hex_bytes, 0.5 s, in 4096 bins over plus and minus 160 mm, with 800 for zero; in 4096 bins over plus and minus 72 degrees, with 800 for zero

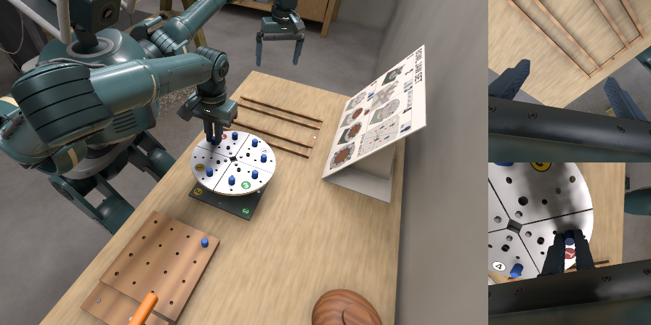R -55 495 525, 0 100 1, -91 0 40, 14. L 122 414 797, 1 100 1, -99 1 -15, 106. Base. Camera 617, 4 75 67, 100 -5 0

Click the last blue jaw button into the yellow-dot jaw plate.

7F98027F28037FA800C4B80080080080080080008C800800800
